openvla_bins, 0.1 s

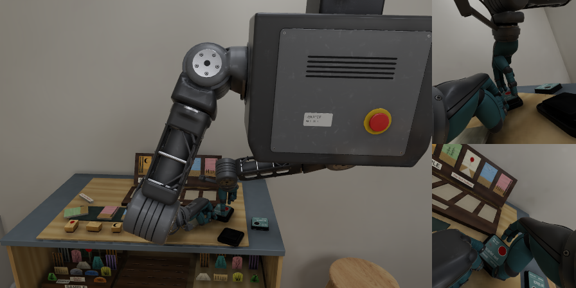R 35 239 1150, -4 94 34, 22 -33 92, 67, tips 14 6 125, 24 86 126, 7 90 125, -10 40 66. L -7 275 1129, 58 58 57, -35 81 -47, 0, tips 21 -44 80, 17 -49 125, 6 -43 74, -10 -40 66. Base. Camera 652, 2 -95 -33

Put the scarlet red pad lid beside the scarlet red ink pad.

128 130 129 129 130 133 206 128 128 128 128 128 128 128 126 129 128 128 128 128 128 127 128 128 128 0 128 128 128 128 128 128 128 128 128 128 128 128 128 128 128
